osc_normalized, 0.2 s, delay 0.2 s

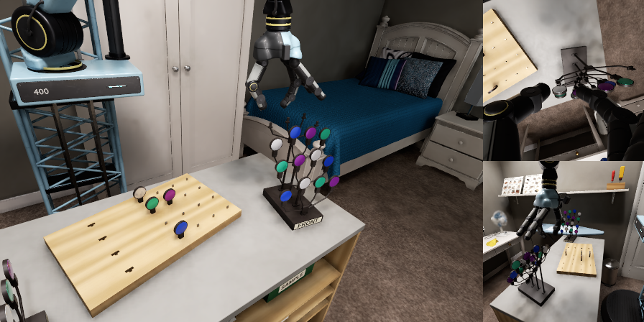R 576 472 338, 3 10 -99, 29 95 10, 39, tips 0 -32 176, 30 124 157, 0 30 178, -30 125 157. Base. Camera 1136 -11 573, -70 50 -51, 53 84 9

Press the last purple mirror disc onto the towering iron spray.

[-0.069, -0.257, -0.101, -0.029, -0.006, -0.200, 0.65, 0.000, 0.008, 0.009, 0.000, 0.015, -0.009, 0.000, 0.005, 0.013, 0.000, 0.006, -0.006, 0.000, 0.000, 0.000]
